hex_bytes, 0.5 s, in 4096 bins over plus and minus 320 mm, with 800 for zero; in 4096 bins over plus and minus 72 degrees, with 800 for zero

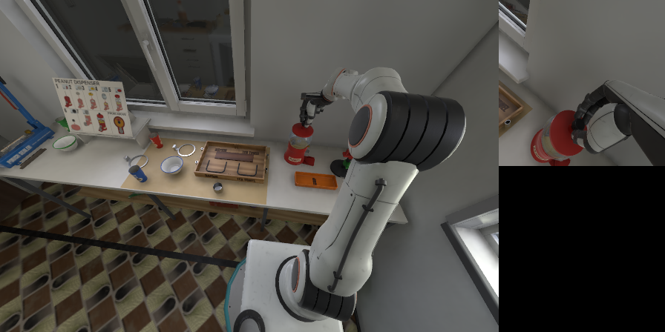R 288 529 702, -1 100 0, -1 0 100, 22, tips 21 45 177, 34 88 178, 9 88 177, -15 60 79, -31 59 72. Base. Camera 1589, 0 79 62, 100 0 0

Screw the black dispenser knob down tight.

8037FA801807802AC3F32800800800800800800800800800800800800800800800800800800
